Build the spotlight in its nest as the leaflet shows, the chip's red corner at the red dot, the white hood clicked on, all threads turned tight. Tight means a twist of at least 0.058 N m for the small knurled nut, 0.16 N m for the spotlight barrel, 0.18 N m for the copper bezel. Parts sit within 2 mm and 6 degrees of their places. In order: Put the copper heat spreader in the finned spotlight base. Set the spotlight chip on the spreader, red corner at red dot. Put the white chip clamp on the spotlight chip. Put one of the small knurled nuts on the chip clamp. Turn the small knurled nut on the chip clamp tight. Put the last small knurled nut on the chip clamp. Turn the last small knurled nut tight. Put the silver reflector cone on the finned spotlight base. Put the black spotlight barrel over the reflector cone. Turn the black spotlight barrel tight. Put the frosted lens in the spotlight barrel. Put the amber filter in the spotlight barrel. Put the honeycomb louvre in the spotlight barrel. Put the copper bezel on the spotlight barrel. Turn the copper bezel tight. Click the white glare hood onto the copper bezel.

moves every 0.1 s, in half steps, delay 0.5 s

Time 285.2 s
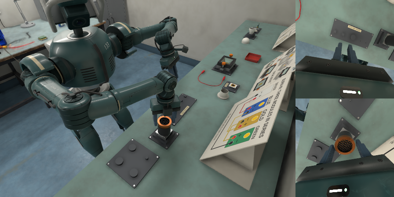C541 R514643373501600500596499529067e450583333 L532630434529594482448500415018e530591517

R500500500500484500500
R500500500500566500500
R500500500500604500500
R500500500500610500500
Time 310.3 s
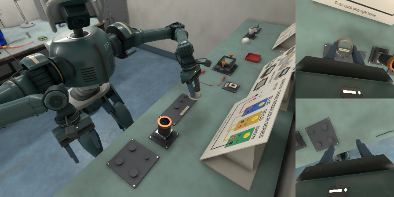C541 R446630329523594475427499431069e364583314 L552636411530592476437500423044e538594501

L408494448500524500500e507494426
L417498454498524502500e499496427
L430504461500520502500
L451508472500516500500
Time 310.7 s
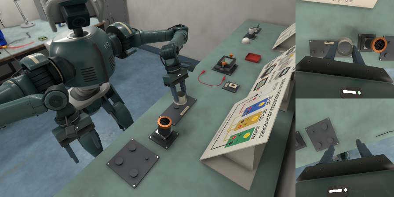C541 R446630329523594475427499431069e364583314 L532633399525592471424500435044e541593488

L472510482500512500500
L487506492
hold
hold
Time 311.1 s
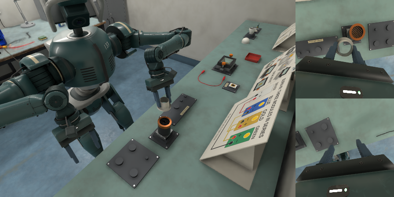C541 R446630329523594475427499431069e364583314 L513632388520592466413500450044e543591472

hold
hold
hold
hold
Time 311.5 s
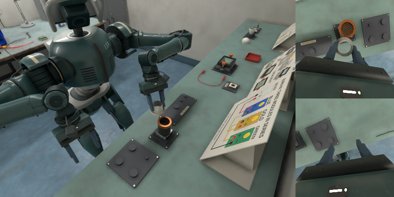C541 R446630329523594475427499431069e364583314 L507634385517592466410500456044e542592465

L505502489
L513502473498500500500
L521504458
L526504451
L524504455
L519506464498500500500
L511508477
L505508489
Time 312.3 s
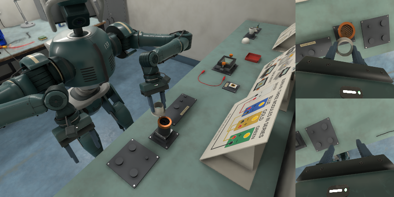C541 R446630329523594475427499431069e364583314 L509634382517592465410500456044e542592464

L502506496
hold
hold
hold
